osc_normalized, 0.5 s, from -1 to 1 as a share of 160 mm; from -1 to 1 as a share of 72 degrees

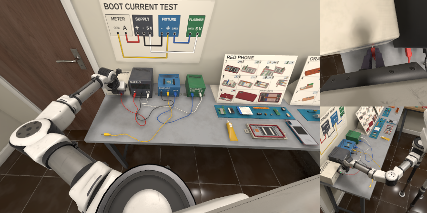R 893 94 50, 41 -12 -90, -27 -96 0, 11. Camera 244 -18 600, 64 -15 -75, -24 -97 0

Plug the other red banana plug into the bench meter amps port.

[0.006, -0.006, 0.001, 0.000, 0.000, 0.000, 1.00]
